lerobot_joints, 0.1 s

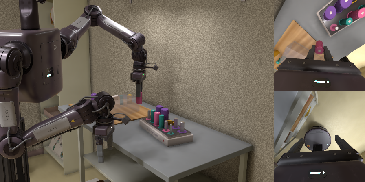R joints -4 -1 -25 118 -6 -115 31, 369 -66 54, 0 0 -100, 0 -100 0, 110. L joints -20 120 1 108 -61 20 116, 404 449 159, -1 1 -100, -5 -100 0, 29. Torso joints 730. Base. Camera 720 -1182 605, -19 95 -25, 98 20 0
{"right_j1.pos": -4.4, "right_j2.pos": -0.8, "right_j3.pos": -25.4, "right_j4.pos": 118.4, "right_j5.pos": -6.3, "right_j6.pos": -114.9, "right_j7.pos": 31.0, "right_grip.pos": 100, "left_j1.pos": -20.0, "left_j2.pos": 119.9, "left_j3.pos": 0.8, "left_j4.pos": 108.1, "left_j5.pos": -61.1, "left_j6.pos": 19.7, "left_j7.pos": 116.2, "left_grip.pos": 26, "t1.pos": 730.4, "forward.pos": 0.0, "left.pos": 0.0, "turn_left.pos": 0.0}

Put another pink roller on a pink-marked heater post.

{"right_j1.pos": -4.4, "right_j2.pos": -0.8, "right_j3.pos": -25.4, "right_j4.pos": 118.5, "right_j5.pos": -6.3, "right_j6.pos": -114.9, "right_j7.pos": 31.0, "right_grip.pos": 100, "left_j1.pos": -31.9, "left_j2.pos": 125.4, "left_j3.pos": 12.6, "left_j4.pos": 105.8, "left_j5.pos": -58.4, "left_j6.pos": 21.7, "left_j7.pos": 123.2, "left_grip.pos": 18, "t1.pos": 730.4, "forward.pos": 0.1, "left.pos": -0.1, "turn_left.pos": 0.0}
